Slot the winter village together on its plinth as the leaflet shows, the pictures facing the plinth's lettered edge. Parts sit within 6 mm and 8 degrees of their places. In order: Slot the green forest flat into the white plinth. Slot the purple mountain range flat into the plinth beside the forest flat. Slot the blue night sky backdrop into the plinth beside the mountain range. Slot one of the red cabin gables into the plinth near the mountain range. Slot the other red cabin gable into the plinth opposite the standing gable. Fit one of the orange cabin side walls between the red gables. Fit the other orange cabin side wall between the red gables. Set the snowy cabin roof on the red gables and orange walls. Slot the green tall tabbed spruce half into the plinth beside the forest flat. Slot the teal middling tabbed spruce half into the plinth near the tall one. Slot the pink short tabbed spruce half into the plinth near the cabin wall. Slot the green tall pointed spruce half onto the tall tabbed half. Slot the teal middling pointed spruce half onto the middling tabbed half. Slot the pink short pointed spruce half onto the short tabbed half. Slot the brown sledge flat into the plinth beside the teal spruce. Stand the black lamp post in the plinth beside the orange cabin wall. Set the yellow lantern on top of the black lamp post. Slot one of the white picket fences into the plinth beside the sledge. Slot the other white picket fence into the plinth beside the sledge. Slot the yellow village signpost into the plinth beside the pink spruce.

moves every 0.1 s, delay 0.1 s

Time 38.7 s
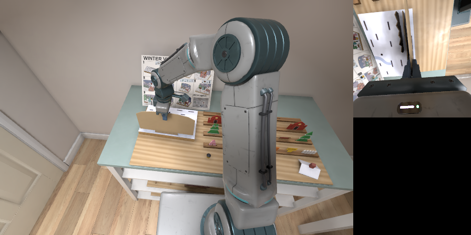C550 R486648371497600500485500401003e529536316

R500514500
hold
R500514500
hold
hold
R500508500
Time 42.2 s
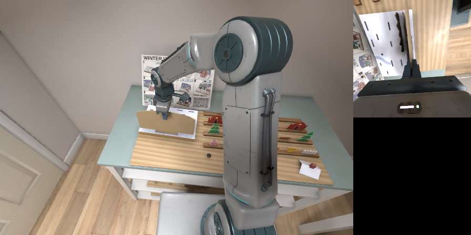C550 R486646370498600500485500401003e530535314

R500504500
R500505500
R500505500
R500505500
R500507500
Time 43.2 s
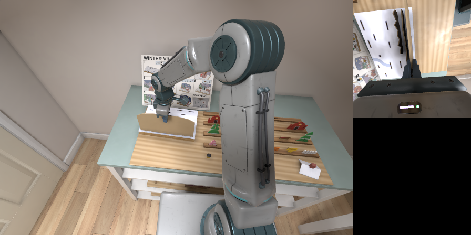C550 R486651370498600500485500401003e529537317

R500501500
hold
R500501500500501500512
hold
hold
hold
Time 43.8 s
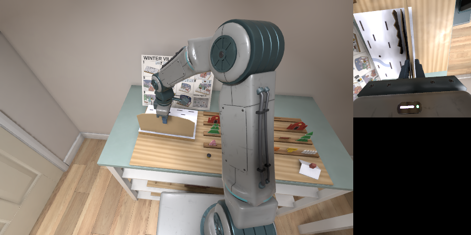C550 R486652370498600500484499401015e529537317

R501499500
R501491500
R501481500
R503469501
R507463501500500500505
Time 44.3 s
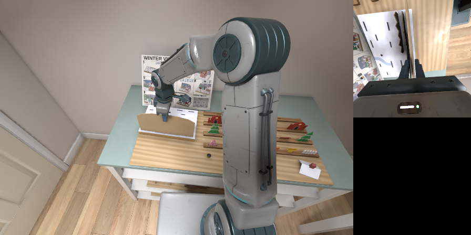C550 R487644371498600500484500401015e531534313

R518468502500499500500
R529479504
R540493507500499500500
R547503508
R551511509500499499500
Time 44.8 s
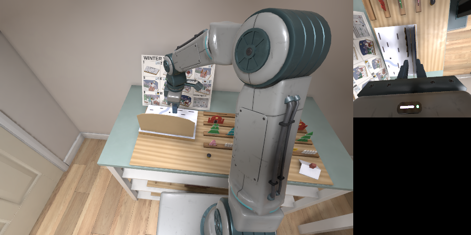C550 R503635373497600500485500401020e538530307

R550514511500498499500
R548517513
R547520514499499500500
R546522515500499499500
R545523516500498499500
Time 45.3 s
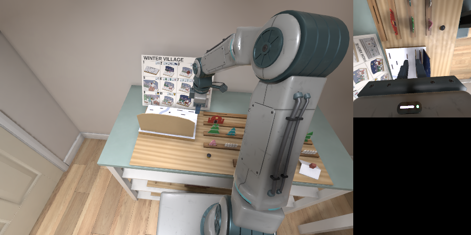C550 R528645380498600500488499401020e547534313

R543524517e523516519
R542525517500499500500
R539524516500499499500
R534522514500499499500
R524519510
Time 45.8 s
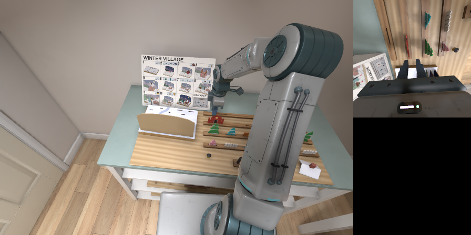C550 R549657389499600499490499400020e558542323

R515515506
R506508502
R501502501
hold
hold
R500504500
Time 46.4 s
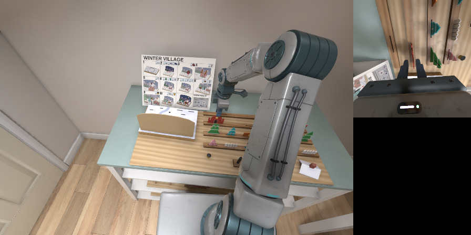C550 R553661391499600499490499400020e560545325

R500508500
R500510499
R499508499
R499505500
R500503500500500500481
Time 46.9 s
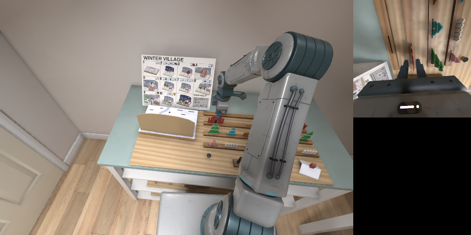C550 R553665391499600500490499400020e560547327

hold
hold
R500500500
R500498500
R500490500
R499480500
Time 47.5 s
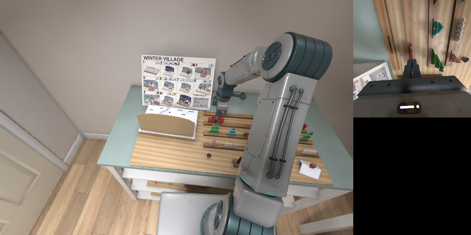C550 R553664391499600499490499400002e560546326

R495477501500505500500
R490479501500511500500
R480486503500522500500
R473492503500531500500
R467496504500536500500
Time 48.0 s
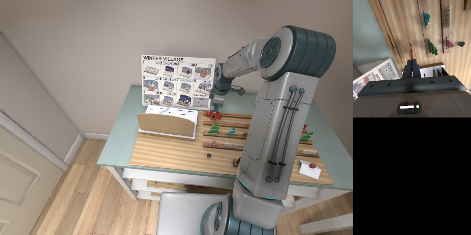C550 R545655392499600500461499408002e553542323

R466497504500538500500
R465496504500539500500
R465496503500539500500
R466496503500539500500
R466497503500539500500
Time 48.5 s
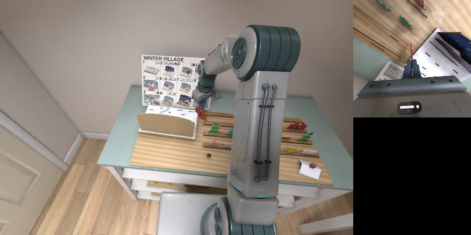C550 R527653393499600500411499455002e539542324

R467497503500539500500
R468498503500539500500
R469498502501539500500
R470499500501539500500
R469499500500539501500
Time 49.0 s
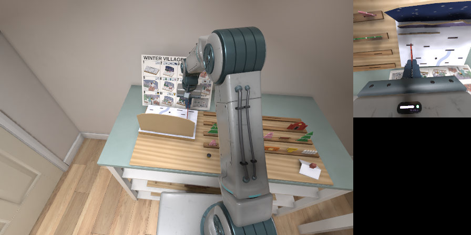C550 R510652394499600500403499525002e525543324

R467499499500539501500
R464500498500539500500
R461500497500539500500
R462502495500539500500
R464504493500539500500
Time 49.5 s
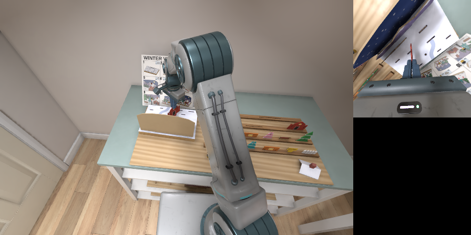C550 R491652393499600500443500582002e510546322

R465504492501539500500
R467504492501538500500
R472504493500536500500
R478504495500532501500
R484506496500522501500
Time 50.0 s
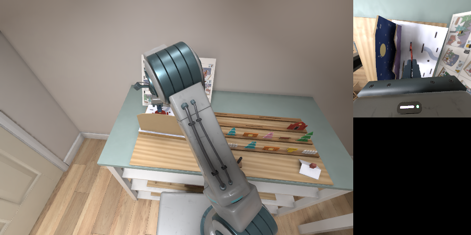C550 R475655389499600500506500600002e497549318

R488508497500511500500
R493505498
hold
hold
hold
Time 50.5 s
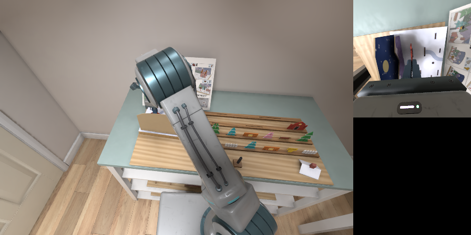C550 R472657388500600500516500599002e494551317

R500501501
R500503501501500500500
R500506500
R500508500
R500507500
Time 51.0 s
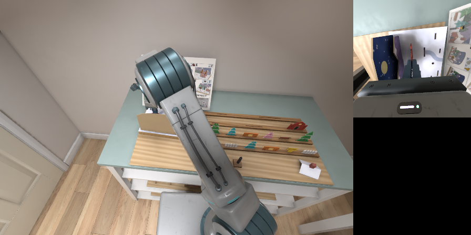C550 R472659388500600501516499599002e494552318

R501506500
R501507500
R500508500
R500507500
R500504500
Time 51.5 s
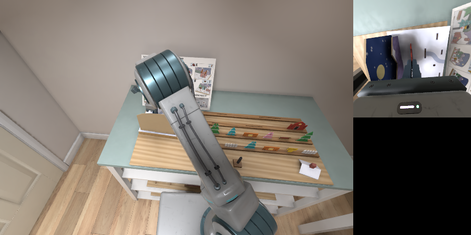C550 R472663388500600501516500599002e493553319

R500502499
hold
R500502500
hold
R500502500500500500512
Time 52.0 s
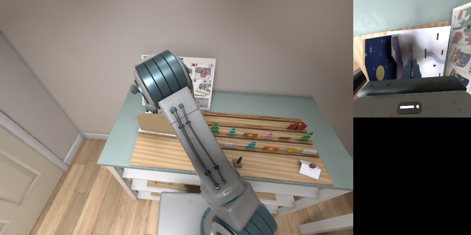C550 R472663388500600501516499599002e493553319

hold
hold
hold
R501498500
R502490500
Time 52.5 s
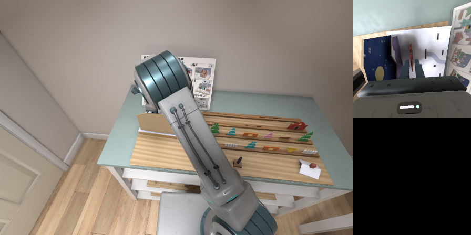C550 R472663388500600501516499599014e493553319

R506481500500500500505
R517480499
R529486499
R543493498
R551498497
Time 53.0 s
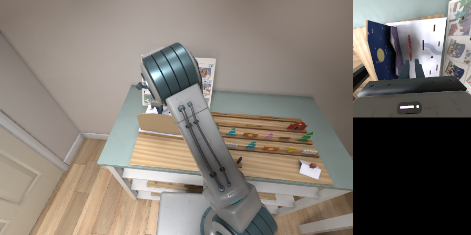C550 R483656388500600501516499599019e500547317

R556500497499499500500
R556501497
R556502497
R556501497
R556501497500499500500
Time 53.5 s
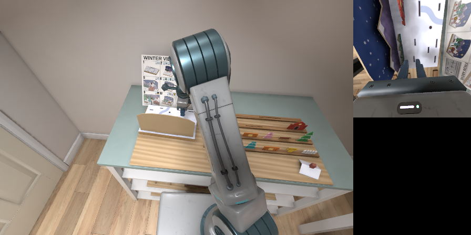C550 R513656386499600500515500599019e513542318

R556501497
R556501497
R556501497
R556501497
R556501498500499500500
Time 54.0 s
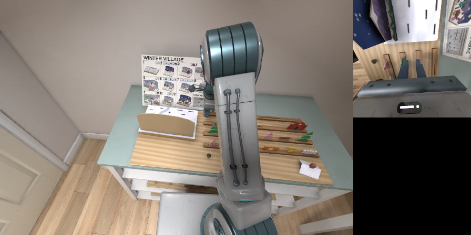C550 R542657385499600501514500599019e527540321

R556501497
R556501497
R556501497
R556502497
R556502497500499499500
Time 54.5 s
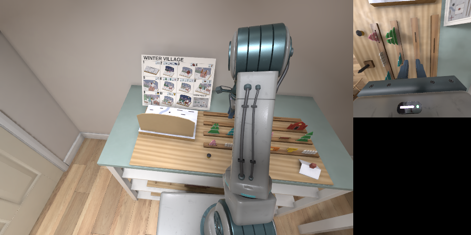C550 R572658384499600501513499599019e542542325

R556501497
R556501497500499500500
R556501497
R556501497
R555501497500499499500
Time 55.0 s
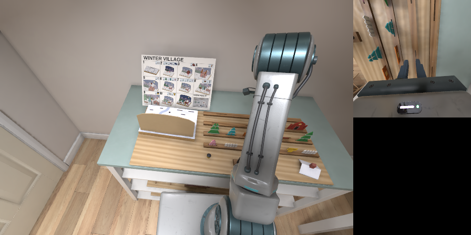C550 R602658383499600501511499599019e557547328

R556501497
R556501497
R556501497500500500500
R555502497
R556502497
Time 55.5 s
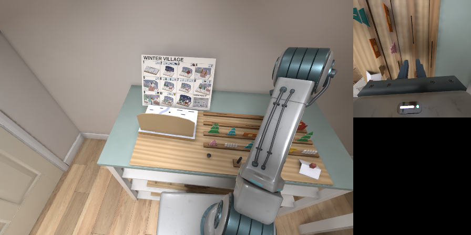C550 R631659382499600501510499599019e574557331

R555501497
R552502498500499500500
R547504498
R535506499
R522506499500500499500
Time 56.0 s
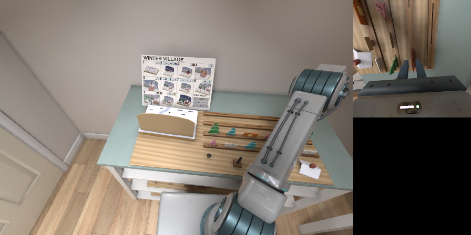C550 R657661381499600501510499600019e591572331

R509504500
hold
hold
R500499500
R500500500
R500504501
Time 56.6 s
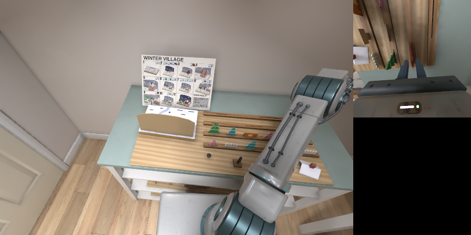C550 R660662381500600501510499600019e593574331

R500508501
R500509501
R500508501
R500506500
R500503500500500500481
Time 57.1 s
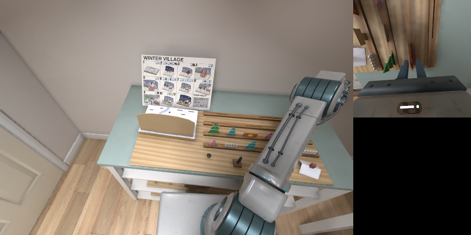C550 R660666381499600501510499600019e594576332

R500501500
hold
hold
R500498500
R500489500
R499480500
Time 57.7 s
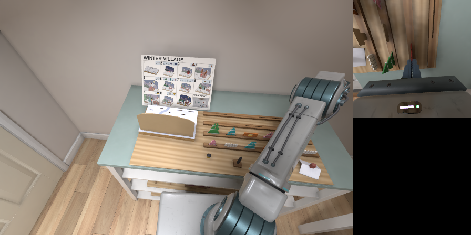C550 R660664381499600501510499600002e593576331

R492478500500496500500
R482482501500491500500
R467489504500485500500
R455494506500479501500
R447497507500476501500
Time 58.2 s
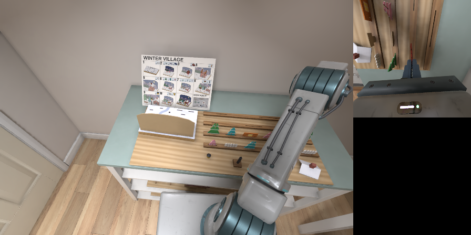C550 R647657383499600501489499599002e585564330

R445498507500474500500
R443498507500473500500
R443498507499473500500
R443498506499473500500
R443498507500473500500
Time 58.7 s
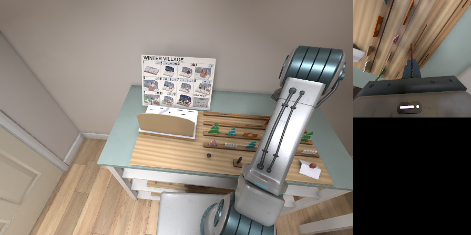C550 R617656386499600500443499582002e570551327

R443498507500473501500
R443498507500473501500
R444498507500473500500
R443498507500473500500
R443499507500473500500
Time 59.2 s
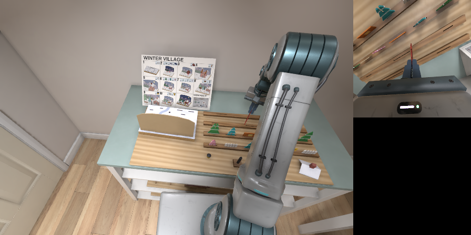C550 R587655389499600501411499545002e559544324

R443499507500472500500
R443499506499472501500
R443499507499472500500
R444499507500473500500
R443499507500474500500
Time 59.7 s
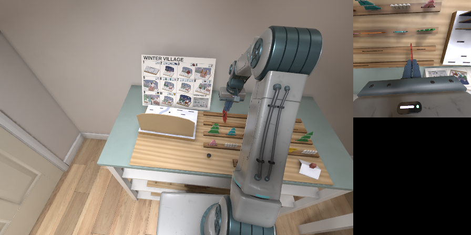C550 R556654392499600500400499495002e549542323

R443500506500474501500
R443500507500474501500
R443500506500474500500
R443500506500474500500
R443501506501474500500
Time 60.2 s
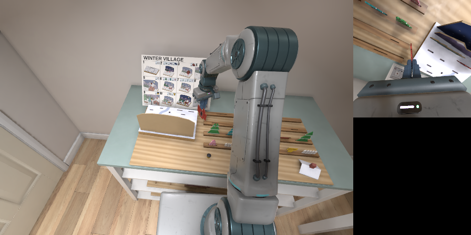C550 R526654395499600499414499449002e540543326

R444501507501473500500
R443501506500473500500
R442501506500473500500
R443501506500472501500
R444501506500471501500
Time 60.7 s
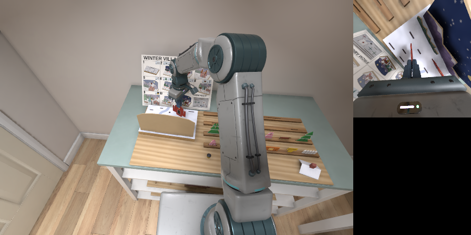C550 R496654398499600500450499414002e529549332

R448503506500471500500
R454504505500473500500
R465505503501483500500
R478505502
R489503501
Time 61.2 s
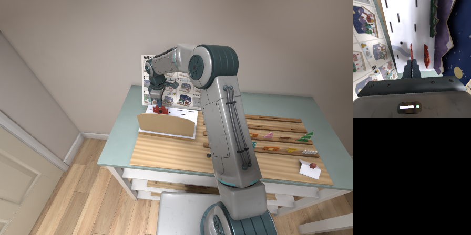C550 R475657400499600500484500401002e520557337

hold
hold
hold
R500501500
R500503501
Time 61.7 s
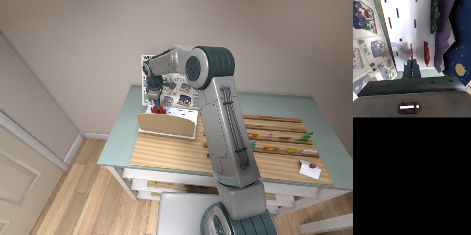C550 R474657400499600500484500401002e520558337

R500505501
R500506500
R500506500
R500505500
R500506500
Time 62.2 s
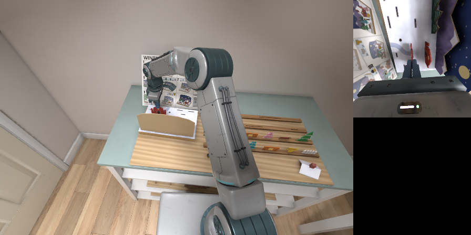C550 R474660401499600500484500401002e519559338

R500507500
R500507500
R500505500
hold
hold
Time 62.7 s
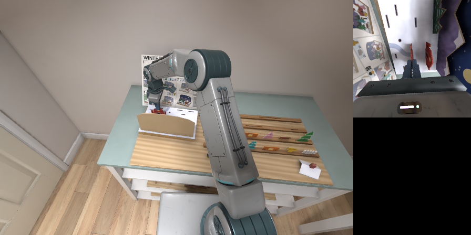C550 R474663401499600500484500401002e519560339

R500501499500500500512
hold
hold
hold
R501498500
R503490500
